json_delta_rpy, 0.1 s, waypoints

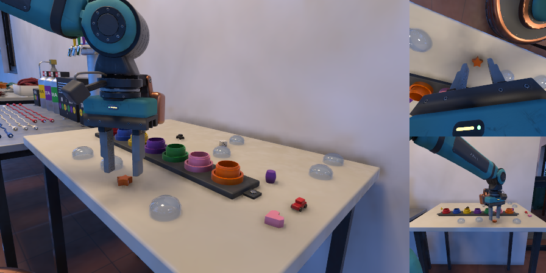R 283 -349 32, 0 0 -100, -33 94 0, 44. Camera 0 -680 191, 84 50 -23, 52 -86 4

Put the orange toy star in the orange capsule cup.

{"arm": {"position": {"x": -0.1, "y": -0.1, "z": -11.0}, "rotation": {"roll": -0.1, "pitch": -0.4, "yaw": 0.7}}}
